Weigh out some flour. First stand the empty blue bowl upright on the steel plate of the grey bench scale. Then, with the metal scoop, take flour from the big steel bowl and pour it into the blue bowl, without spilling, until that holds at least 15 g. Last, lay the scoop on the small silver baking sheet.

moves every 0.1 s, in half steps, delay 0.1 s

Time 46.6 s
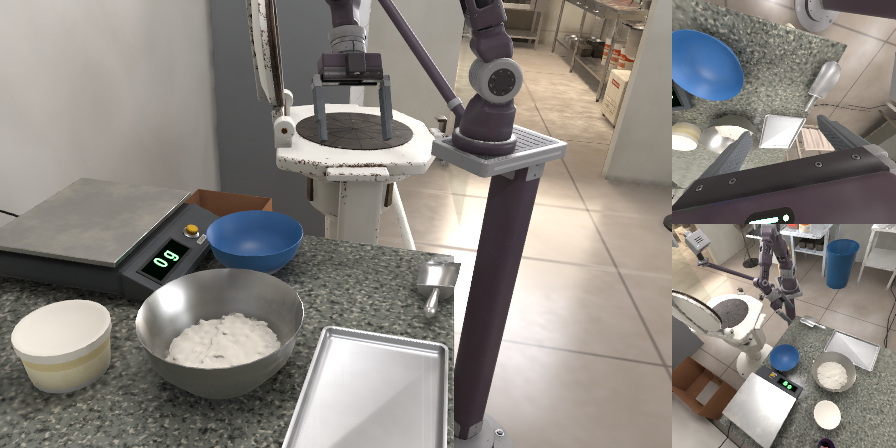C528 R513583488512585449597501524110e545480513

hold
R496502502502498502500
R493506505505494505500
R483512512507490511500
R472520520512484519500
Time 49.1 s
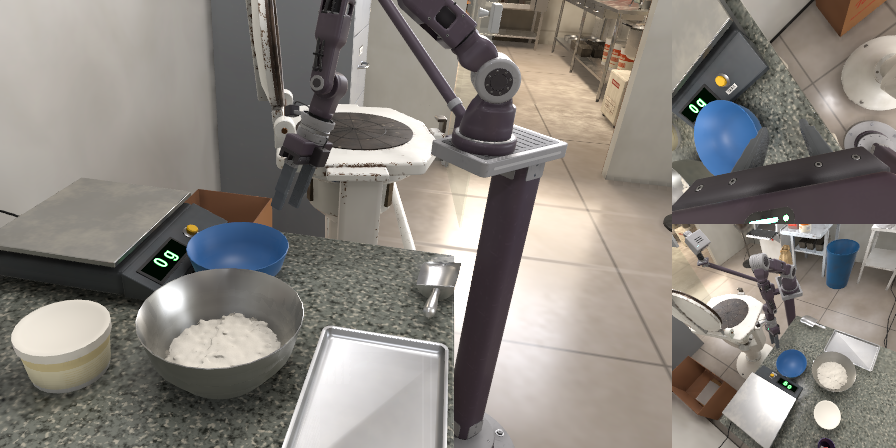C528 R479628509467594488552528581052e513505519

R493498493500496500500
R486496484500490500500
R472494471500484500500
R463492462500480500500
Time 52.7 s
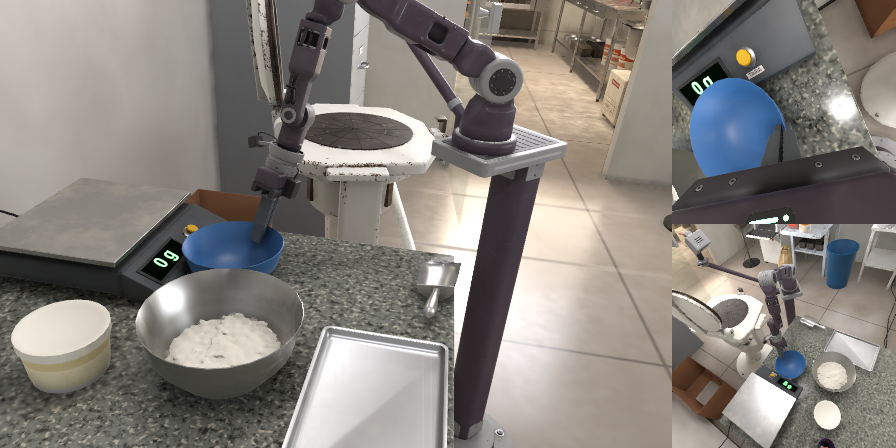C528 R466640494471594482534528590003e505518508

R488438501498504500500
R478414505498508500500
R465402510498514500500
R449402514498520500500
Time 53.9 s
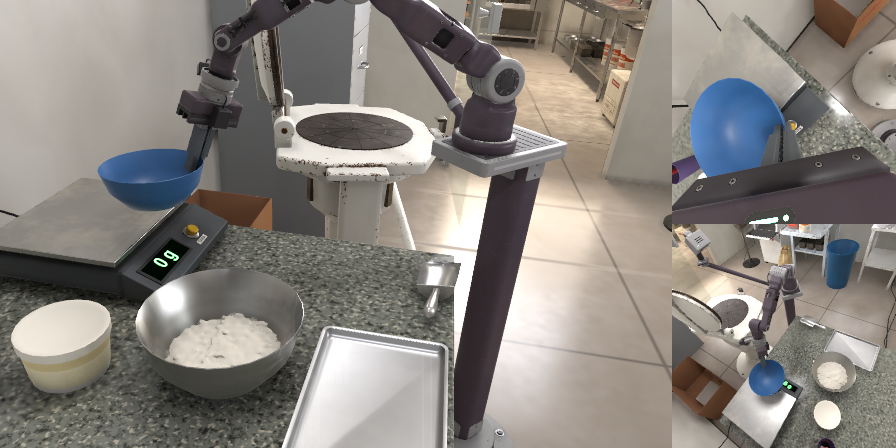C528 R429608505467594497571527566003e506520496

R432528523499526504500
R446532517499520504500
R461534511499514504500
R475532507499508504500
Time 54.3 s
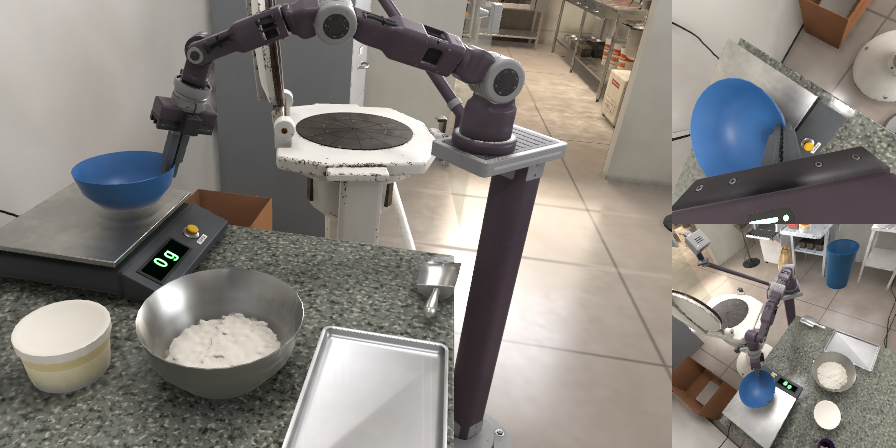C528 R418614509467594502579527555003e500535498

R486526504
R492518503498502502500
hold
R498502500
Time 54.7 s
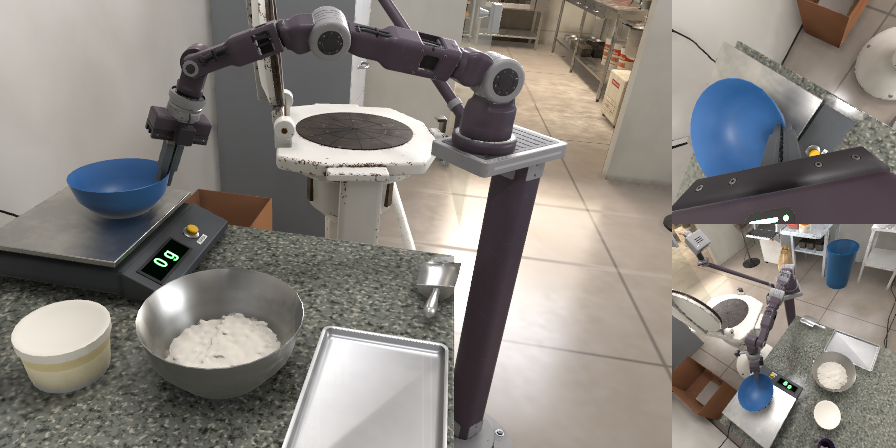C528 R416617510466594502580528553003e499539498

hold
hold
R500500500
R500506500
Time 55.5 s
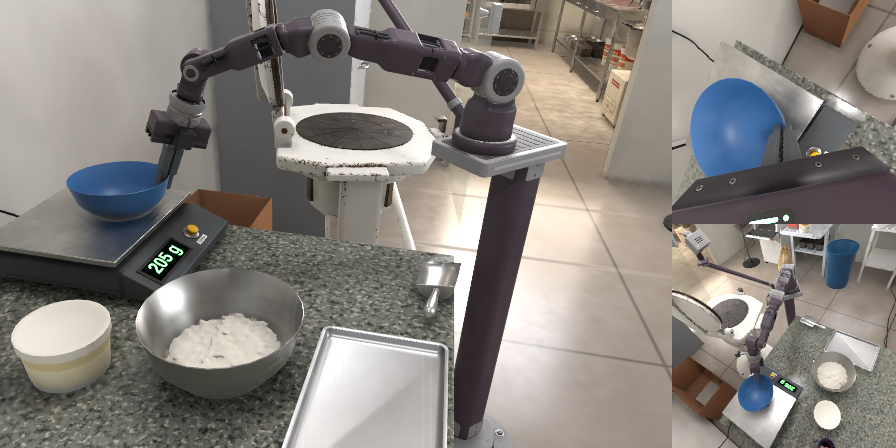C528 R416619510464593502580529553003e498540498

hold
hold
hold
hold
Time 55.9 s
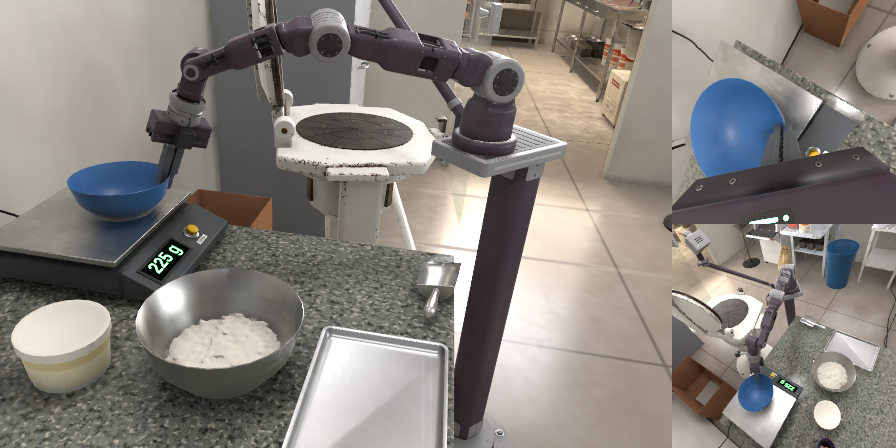C528 R416619510465594502580528553003e498540499

hold
R498500498500500500540
R498500498500500500540
R500500500500500500540
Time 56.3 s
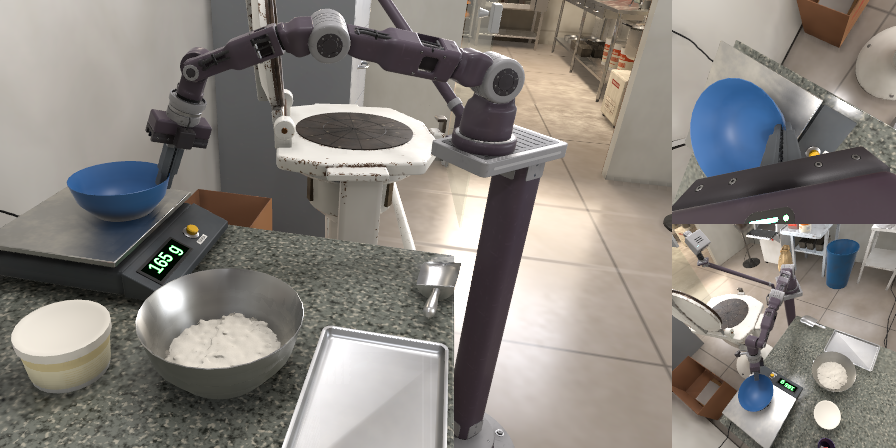C528 R416619510466594503580528553003e498540498

R500500500498500500540
R500500500498500500527
hold
hold
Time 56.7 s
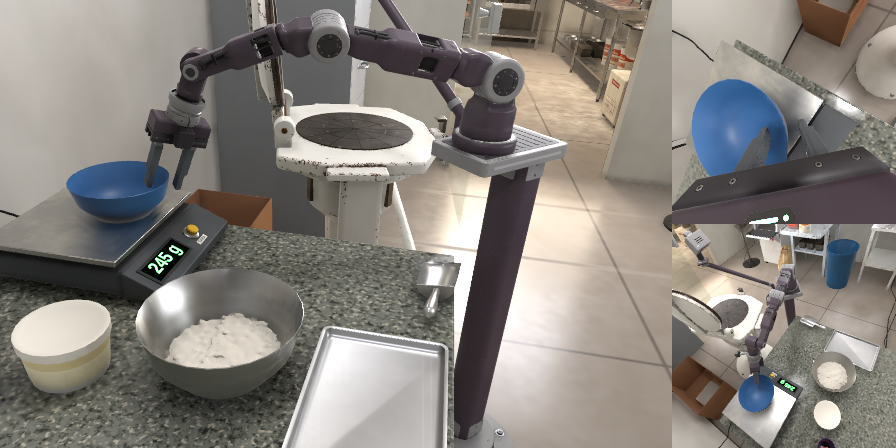C528 R416619509466594502580528553048e498540499

hold
hold
hold
R504490501
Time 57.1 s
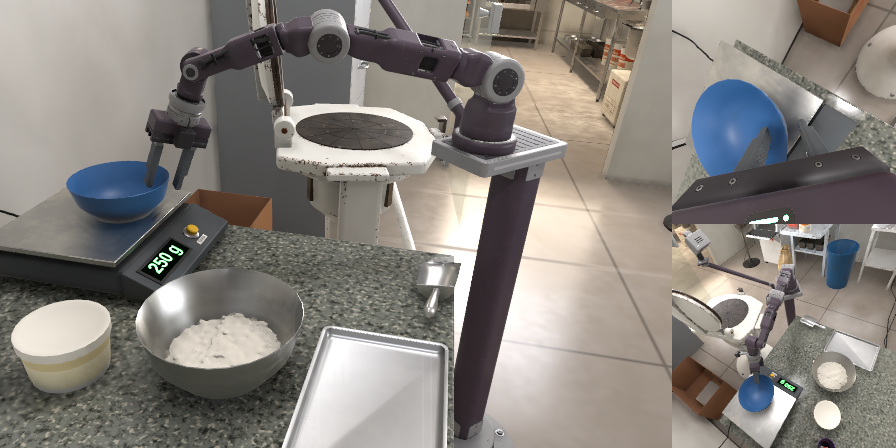C528 R416619510465594502580529553048e498540499

R508476503
R515456504502496500500
R521446503502492498500
R530444498503484496500
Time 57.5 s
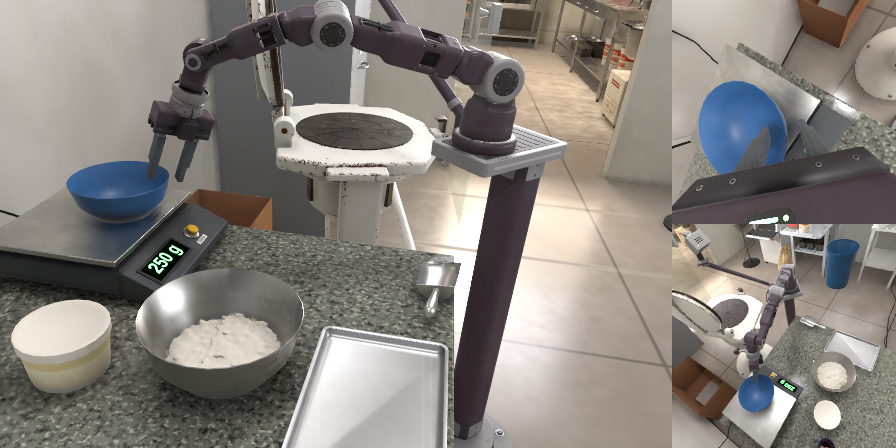C528 R418613510465594502579528554048e499535498

R537454493505476491500
R545468486507468489500
R550480484508464487500
R556486477508460487500
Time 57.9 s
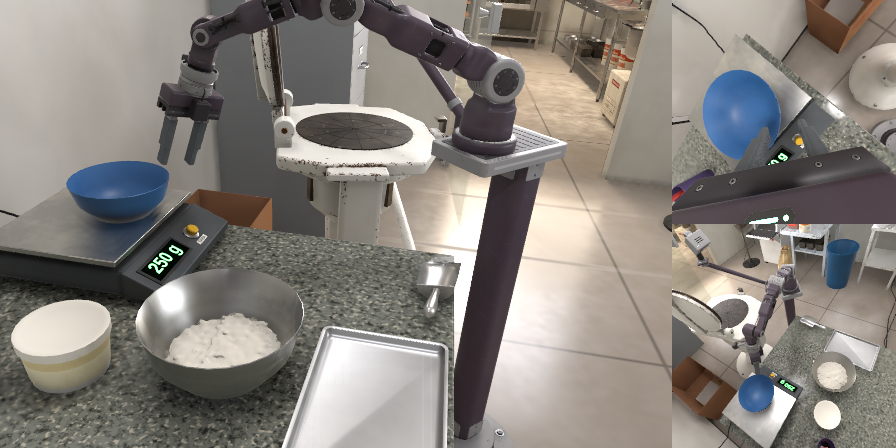C528 R427605508471596499568521570048e504522498

R561490474508460487500
R567494471508460487500
R575498468508460487500
R580500466508460487500
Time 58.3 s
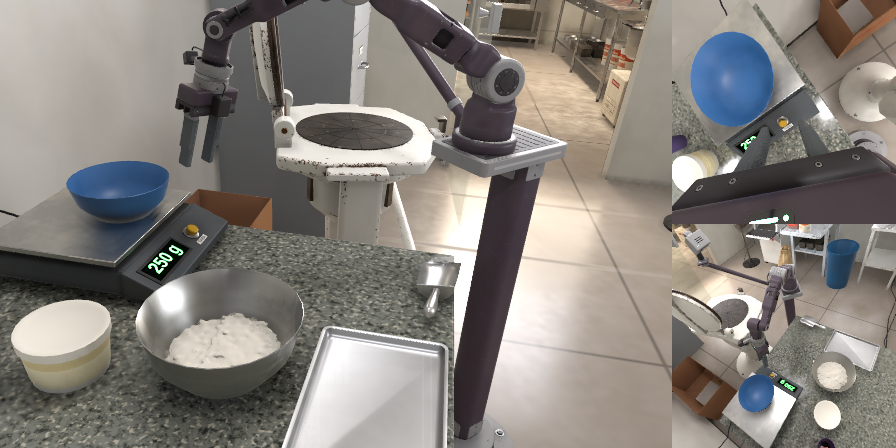C528 R437603504478597498551513585048e508516496

R586500463508460485500
R590502461508462485500
R594506458508460485500
R597508456508460487500
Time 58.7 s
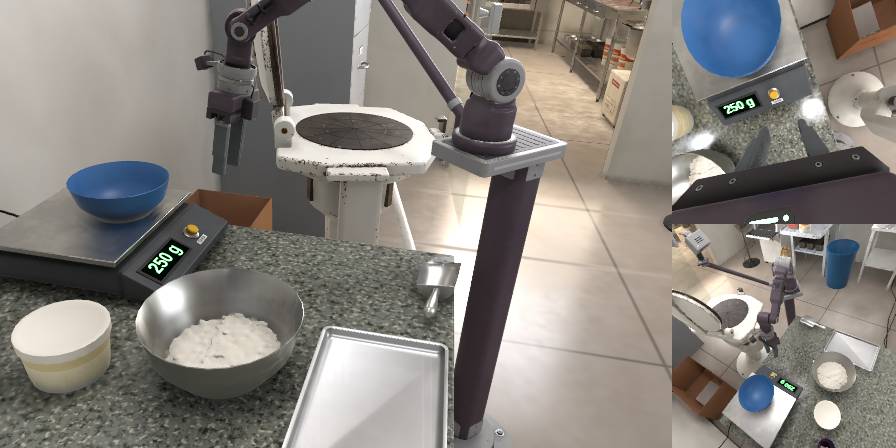C528 R456603495487599499525504597048e517505491

R601510455508460487500
R603512455508460487500
R605514453508460485500
R605514453508460485500
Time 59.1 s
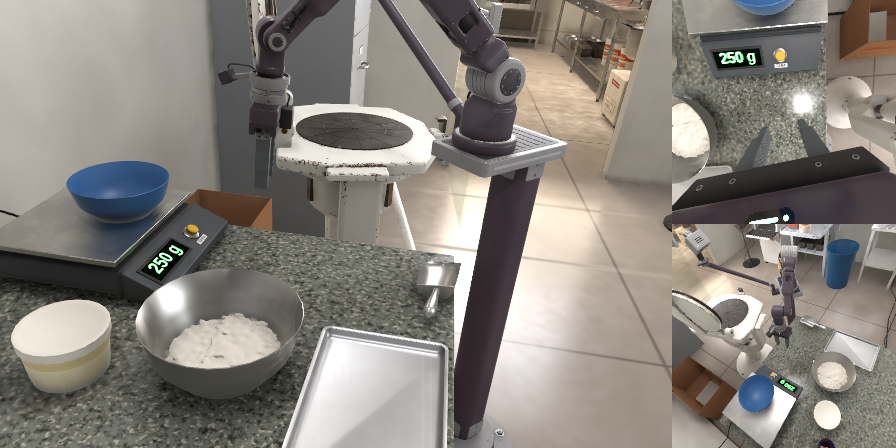C528 R476606487495600502498498600048e526499485

R605516453508462485503
R605520455508460487500
R605522453508460487500
R603522453508460487500
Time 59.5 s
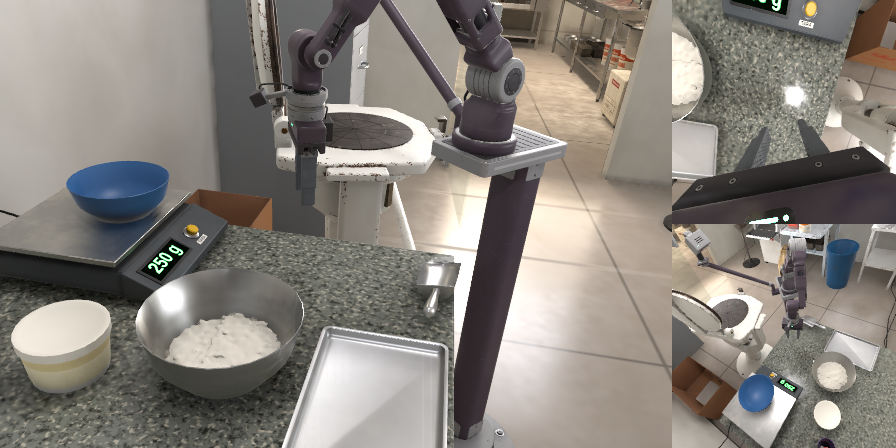C528 R496609478502600507471493596048e535495478

R601524455508462485503
R599526457508462487503
R597528458508460487500
R594528458508460487500
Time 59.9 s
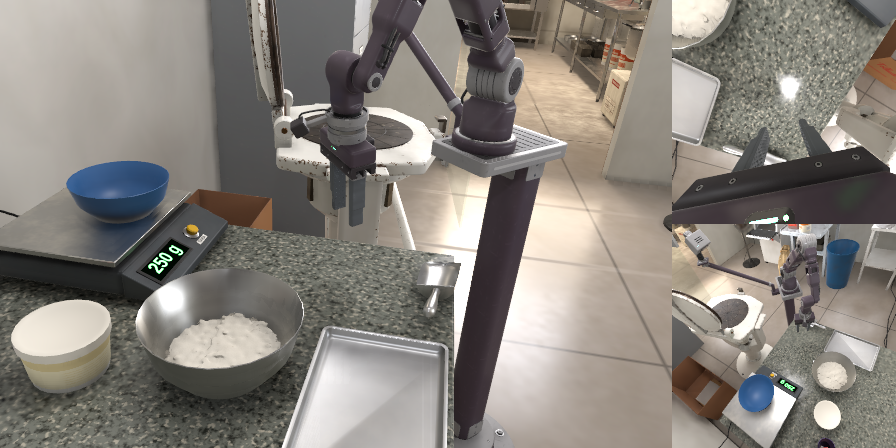C528 R513613470506599514450491586051e541496472

R588530463508460485500
R584532465508460485500
R581534468508462487500
R575534468506462487500
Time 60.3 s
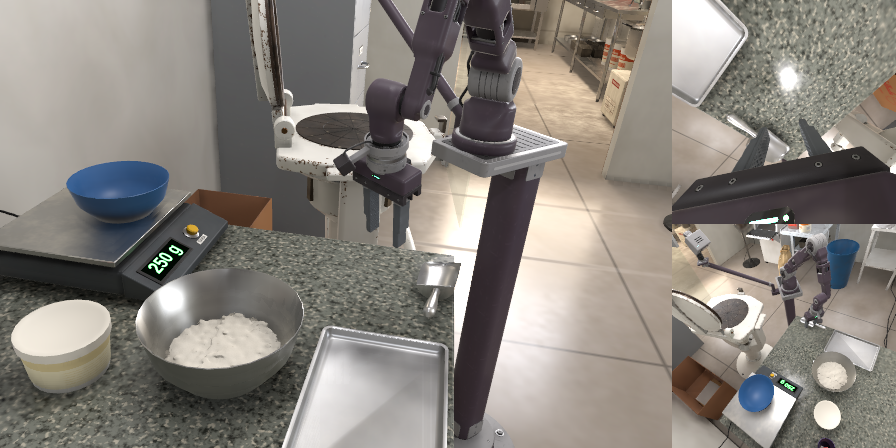C528 R529619463510597522428492569051e547499463

R569536471506460487500
R560538476506460487500
R554540479508460487500
R544540484506464487500
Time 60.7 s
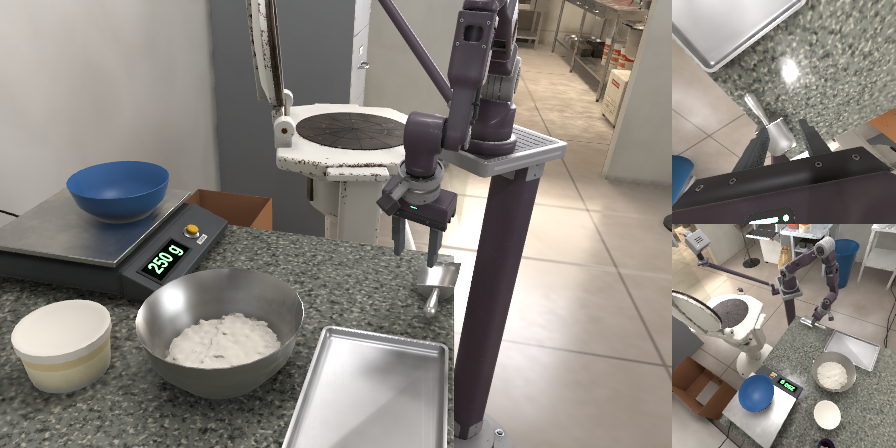C528 R543627457511594531410496544051e554507452

R536542485505470489500
R529542490503480494500
R521540493501488496500
R514532496500494498500
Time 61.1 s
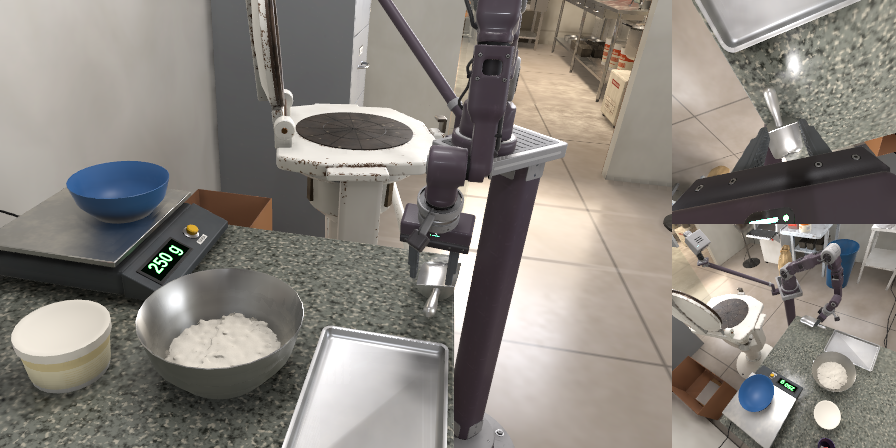C528 R549635455511593536405499530051e555513447

R508522499
R504510500
hold
R500500500
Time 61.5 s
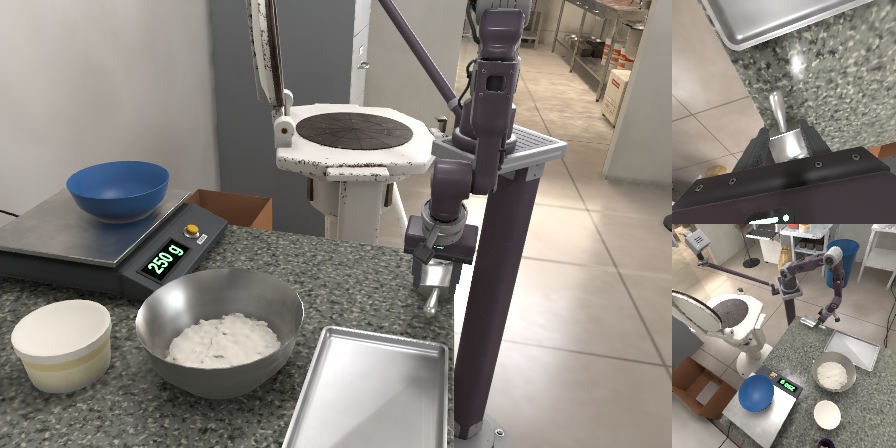C528 R551638455511593536404500528051e556517444

hold
hold
R500502500500500500493
R500508502
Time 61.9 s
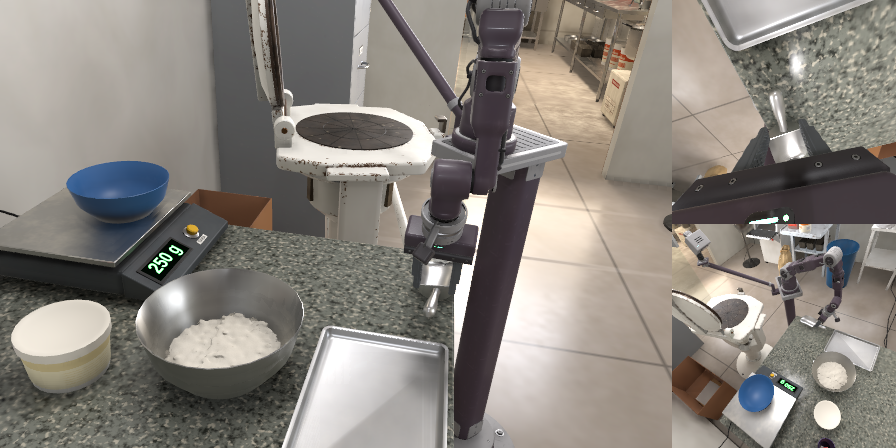C528 R551638455511593536404500528051e556517444

R502512504
R502512504
R500512502
R500512502
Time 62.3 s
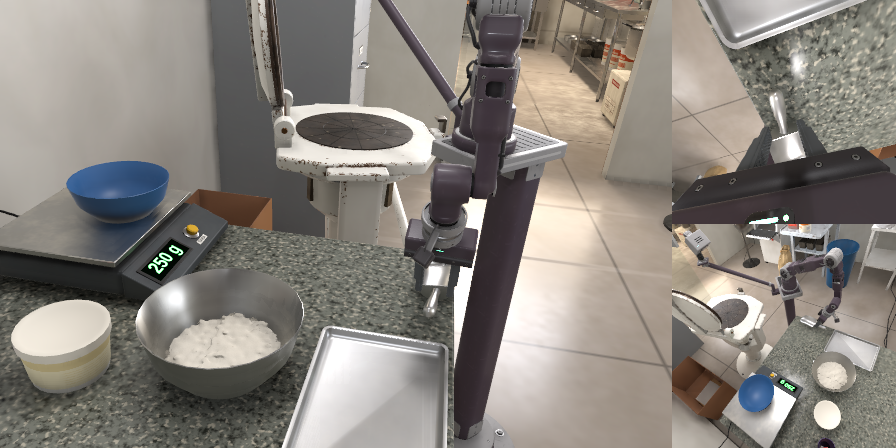C528 R551640455511593536404500528044e556518444

R500512504
R502512504
R500512504500502500492
R500512504
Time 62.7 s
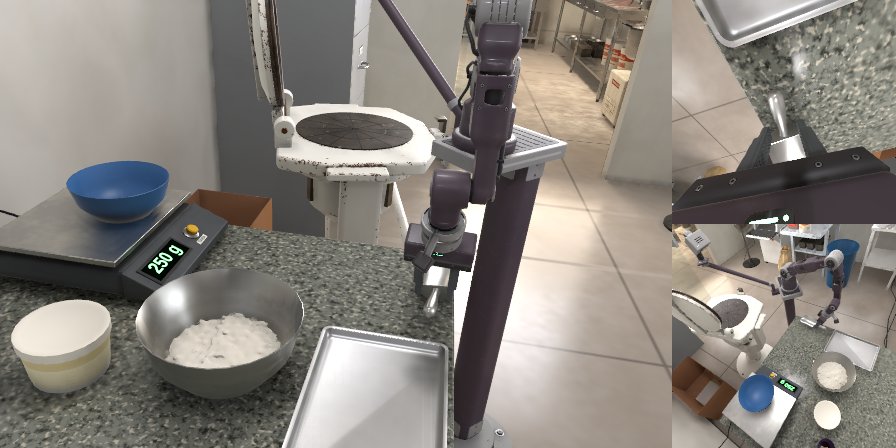C528 R551643456511593536404500528044e556520443

R501510506
R503510508
R503510508
R503510508
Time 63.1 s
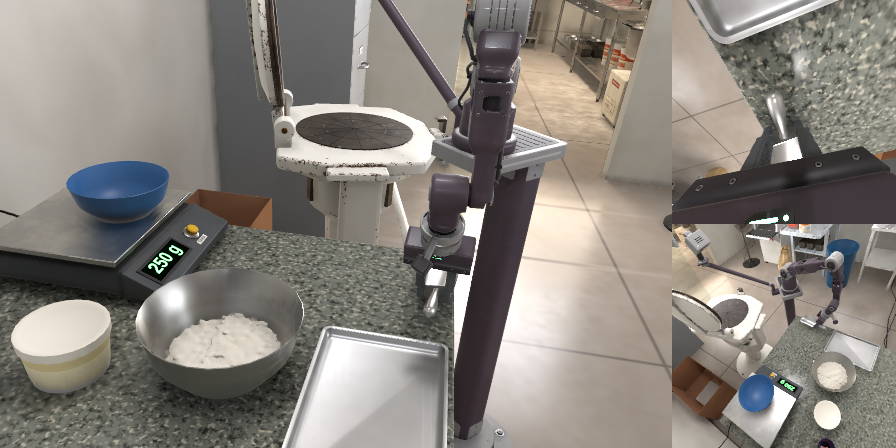C528 R551645457511593536404500529036e556522442

R501510506
R501510506
R501508506
hold
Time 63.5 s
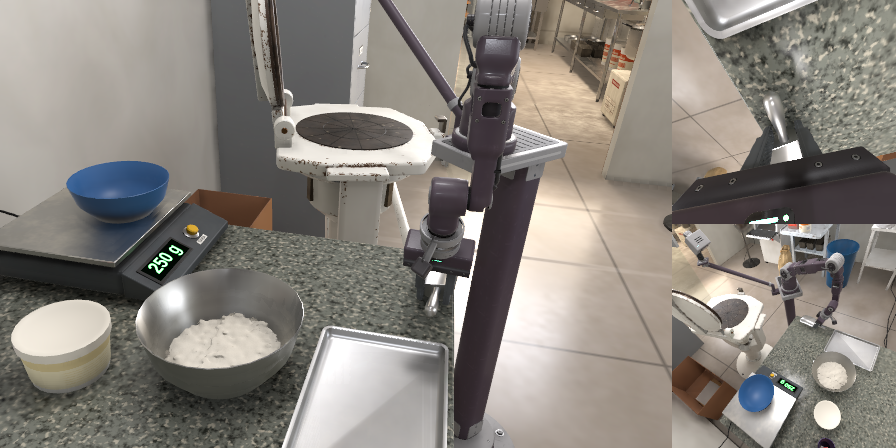C528 R552647459511593536404500529036e555524441

R502502502
R500502500500500500464
R500500500
hold
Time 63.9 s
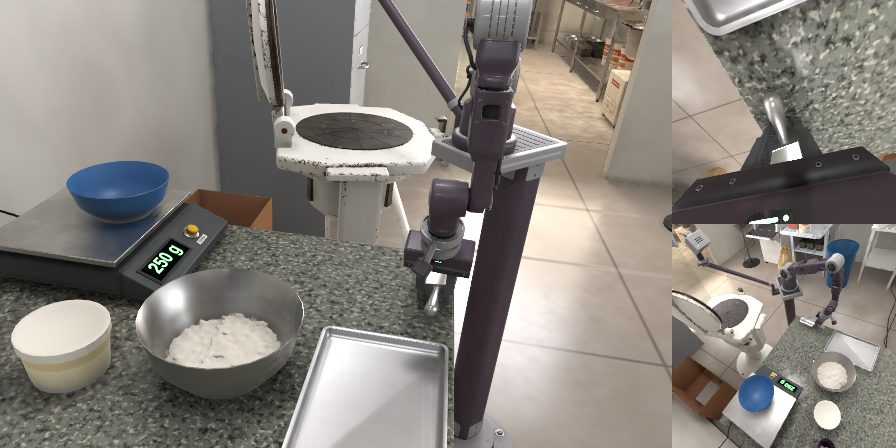C528 R552647459511593536404500529036e555524441

hold
hold
hold
hold
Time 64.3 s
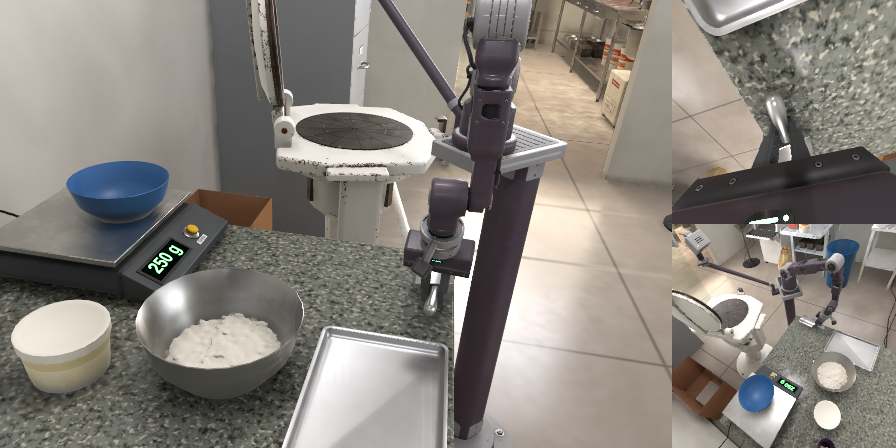C528 R552647459511593536404500529017e555524441

hold
R498486496498496500500
R493470493496492499500
R484444484490486499500
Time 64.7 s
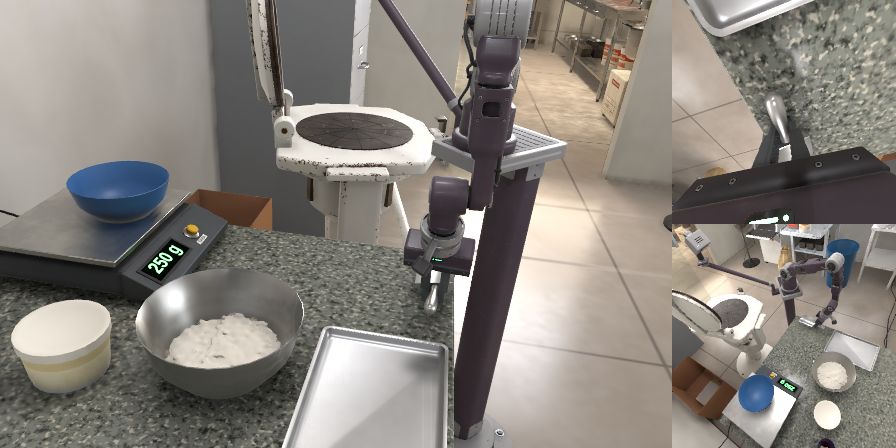C528 R552646458510593535404500528017e556523441

R474424473486480498500
R463410458479474497500
R451408446477470497500
R442414437475468497500
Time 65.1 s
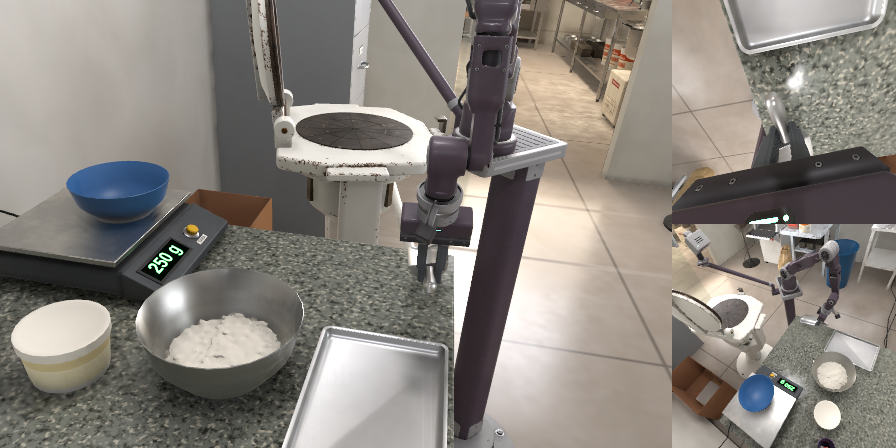C528 R546631452508596526401504514017e555510449

R433420430475468497500
R428426424477470497500
R426430421477472497500
R423434417475472497500
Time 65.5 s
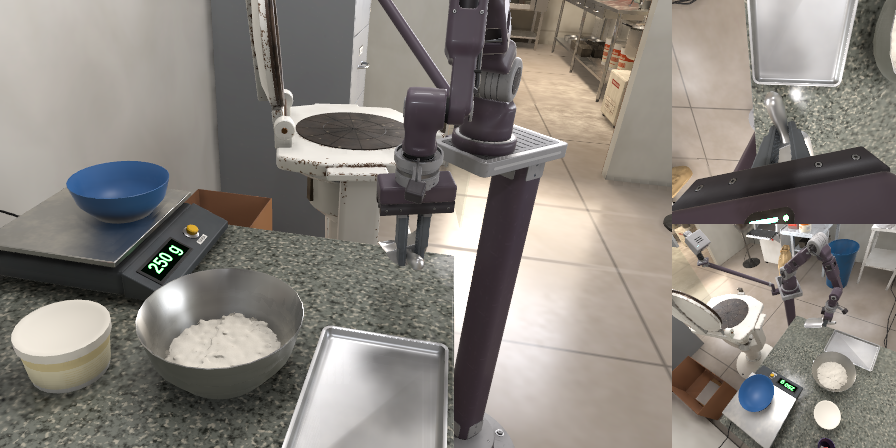C528 R533616439506599512401507492017e549499462

R421438415475472497500
R419442413475472497500
R419446413475470497500
R418450411475470497500
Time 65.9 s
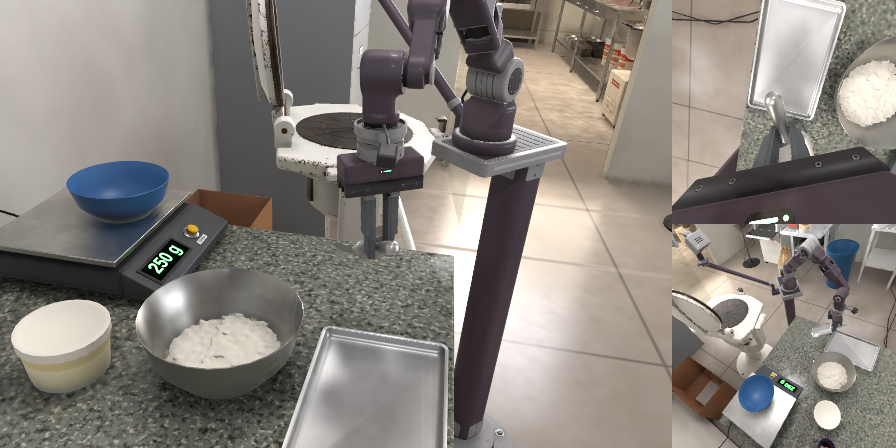C528 R518604423507600498404507473017e539499468

R418454411474470499500
R423460413471468498500
R427466416471468498500
R434474426471466498500
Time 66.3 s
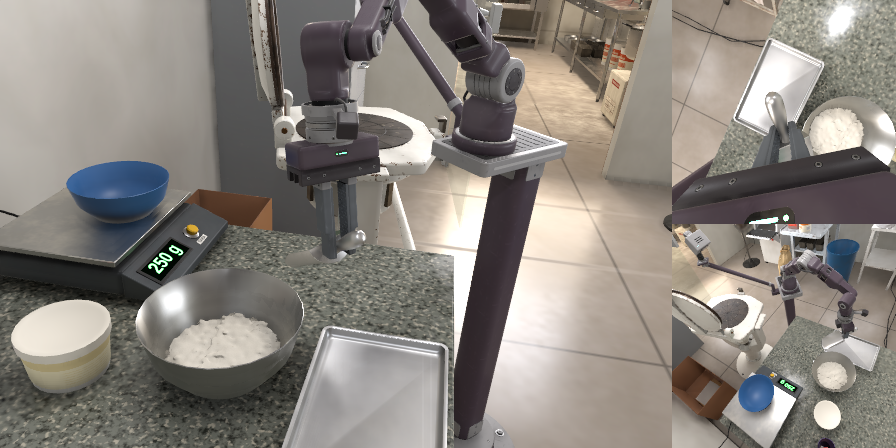C528 R501594405512597481414501450017e526512467

R443482435471468498500
R457490449471468498500
R469498462475472497500
R481502476480478499500
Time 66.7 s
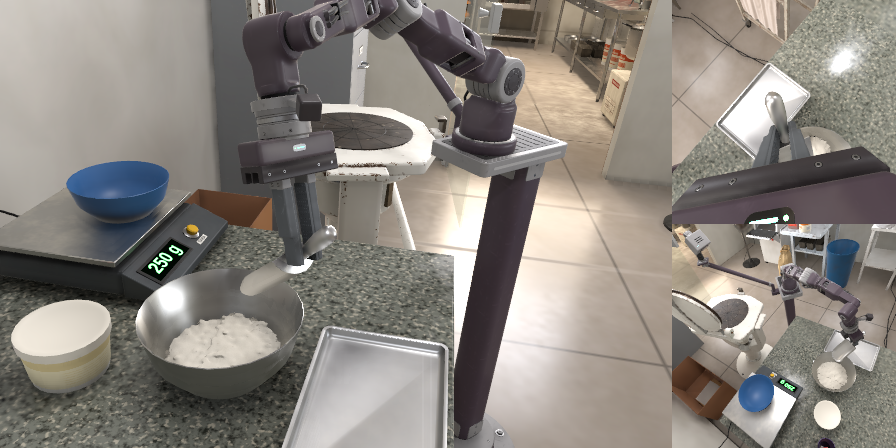C528 R492592394520593468426492433017e520526463

R490504485486484500500
hold
hold
R500500500
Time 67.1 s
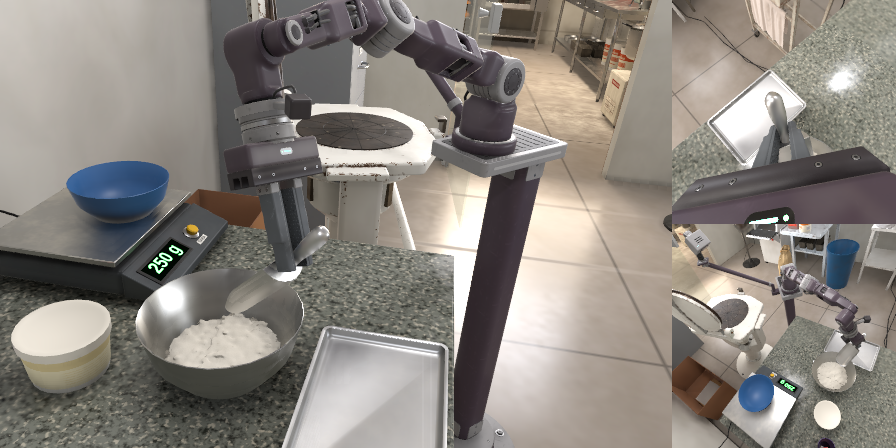C528 R491592393522590464431488428017e519530463

hold
hold
R502518500498500496500
R502538500495500491500
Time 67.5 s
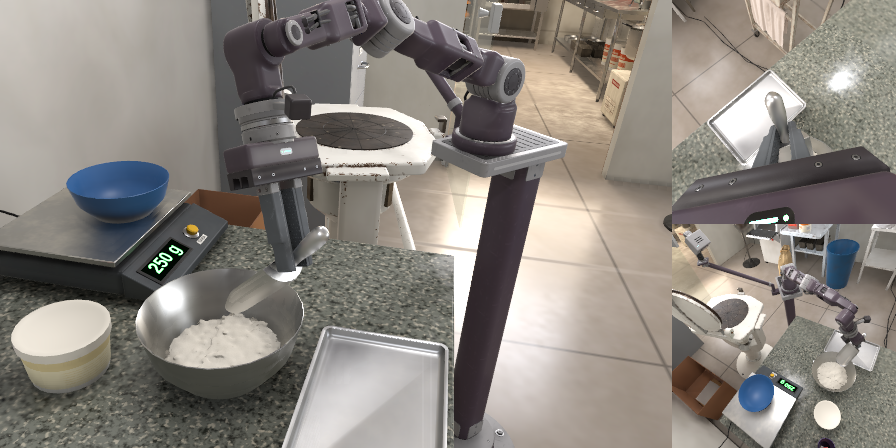C528 R491593393523590463431488428017e518530463

R502560500490500487500
R498568498488500485500
R496572500490500487500
R494566503490500487500
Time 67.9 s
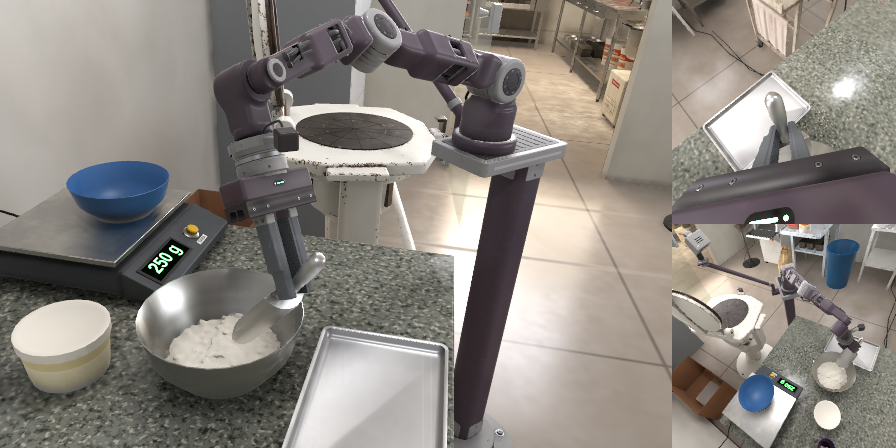C528 R491606392531585458431490429017e514539465

R489554507493500491500
R483544512
R480538515502500502500
R478538517507500509500
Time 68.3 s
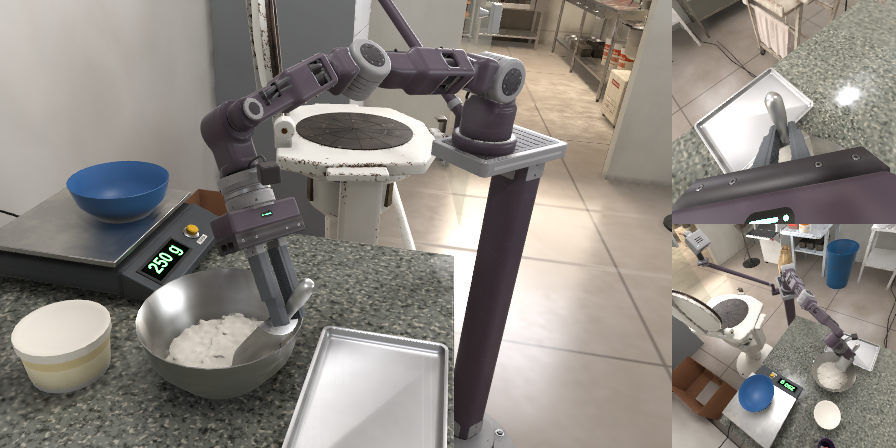C528 R489615394535582455430491429017e512548465

R476538517515500520500
R474536519522502530500
R472532520524502531500
R472530522522500530500
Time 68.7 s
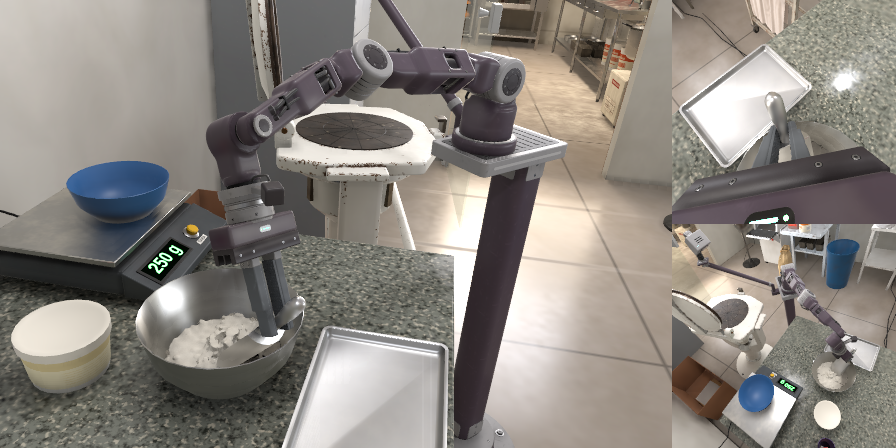C528 R484622398521591465431488428017e513545464

R470528522519500526500
R470524522517500522500
R470520522512500519500
R474518519510500517500
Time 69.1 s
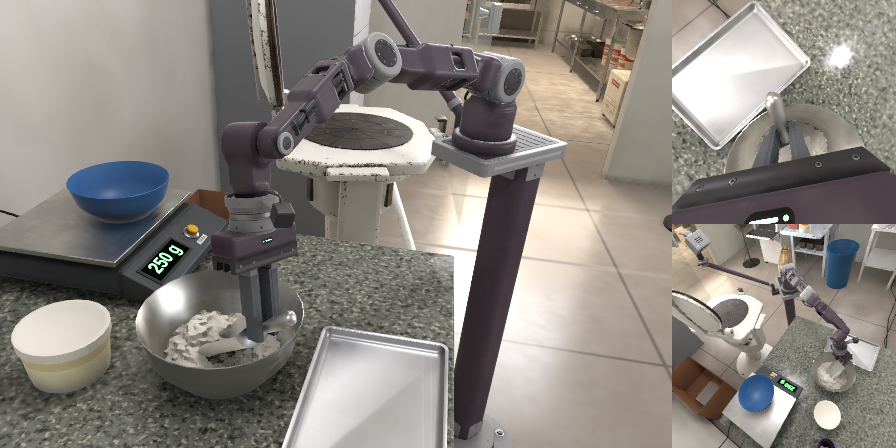C528 R478627402507597476434486427017e515543462

R478514517512500517500
R480510515515500520500
R480502515519500526500
R483494512524500531500
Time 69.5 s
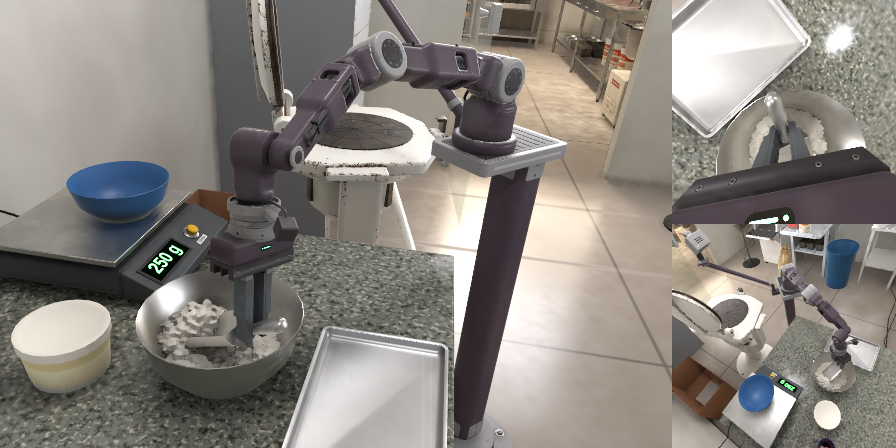C528 R475629405496598483435485425017e517542460

R485488510527500535500
R489486507527500537500
R493482505527500535500
R496476502527500535500
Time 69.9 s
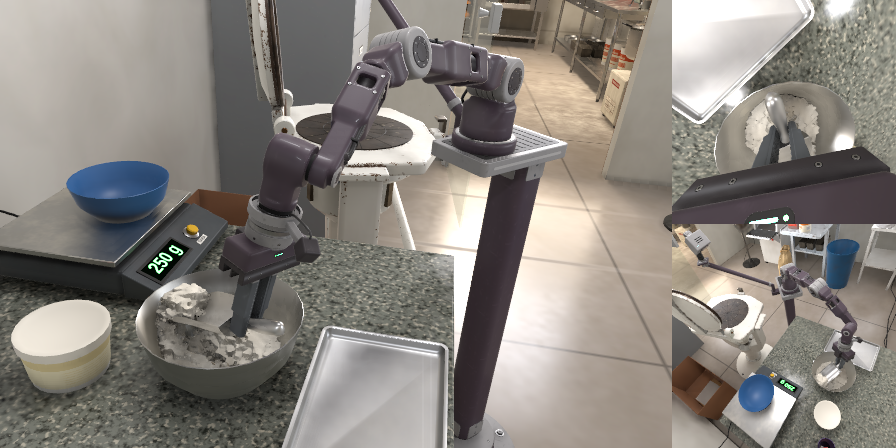C528 R472626407472596502439484422017e527538451

R502470498527500535500
R507464495527500535500
R517456488525500535500
R522450483525500535500
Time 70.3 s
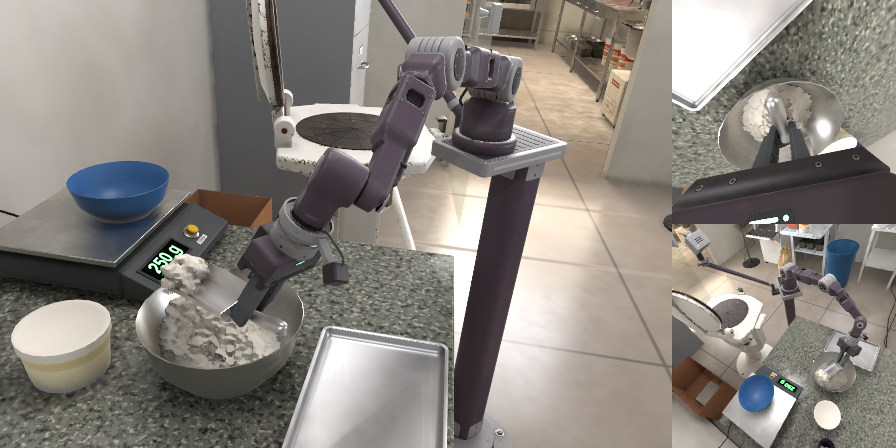C528 R473620406451585518443484420017e539539443

R524450481522500530500
R520458485519500524500
R511474493
R506490497505500507500
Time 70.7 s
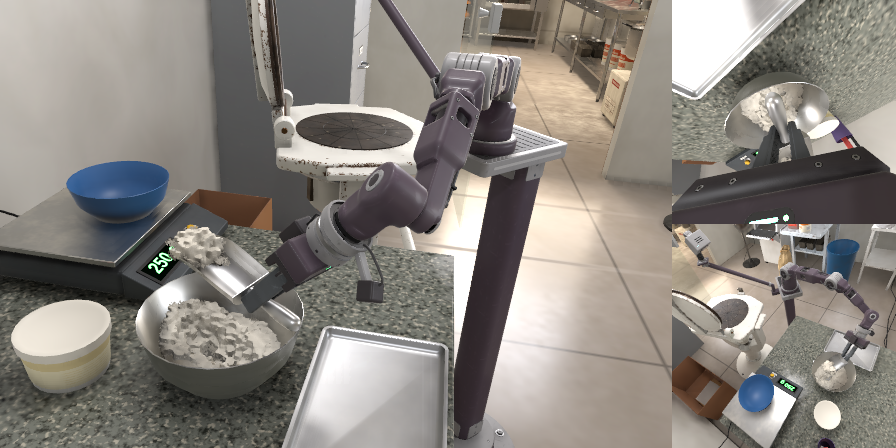C528 R477612403438573527446484418017e548544437

hold
hold
hold
hold
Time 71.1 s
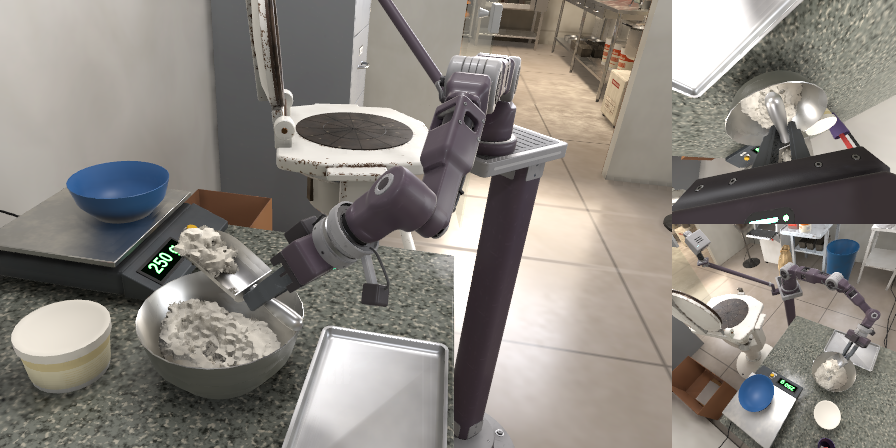C528 R477612403437573527446484418017e548544437

hold
hold
hold
hold
